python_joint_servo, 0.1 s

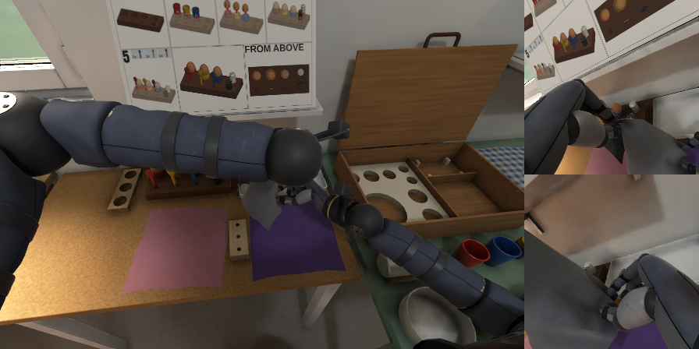R joints 1 47 -23 119 -142 22 -103, 505 -142 131, 27 87 -41, 96 -27 6, 5, tips 15 32 124, 15 61 126, 6 44 74, -10 40 66, -21 39 60. L joints 100 0 -93 107 47 -111 118, 493 -75 283, 35 2 -94, -89 -30 -34, 0, tips 13 -40 125, 16 -53 126, 6 -45 63, -10 -43 56, -22 -42 51. Torso joints 664. Base. Head -12 46. Camera 129 -17 617, 68 -14 -72, -21 -98 0
right.servo_j([0.020, 0.822, -0.399, 2.077, -2.473, 0.391, -1.794])
right.gripper.move(0.005)
right.move_thumb(0.015, 0.032, 0.124)
right.move_index(0.015, 0.061, 0.126)
right.move_middle(0.006, 0.044, 0.074)
right.move_ring(-0.010, 0.040, 0.066)
right.move_little(-0.021, 0.039, 0.060)
left.servo_j([1.737, 0.001, -1.628, 1.870, 0.819, -1.943, 2.062])
left.gripper.move(0.000)
left.move_thumb(0.013, -0.040, 0.125)
left.move_index(0.016, -0.053, 0.126)
left.move_middle(0.006, -0.045, 0.063)
left.move_ring(-0.010, -0.043, 0.056)
left.move_little(-0.022, -0.042, 0.051)
torso.move(0.664)
base.move(0.000, 0.000, 0.000)
head.move(-0.208, 0.802)

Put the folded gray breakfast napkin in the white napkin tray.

right.move_thumb(0.015, 0.032, 0.125)
left.move_thumb(0.019, -0.072, 0.110)
left.move_index(0.023, -0.022, 0.109)
left.move_little(-0.021, -0.042, 0.051)
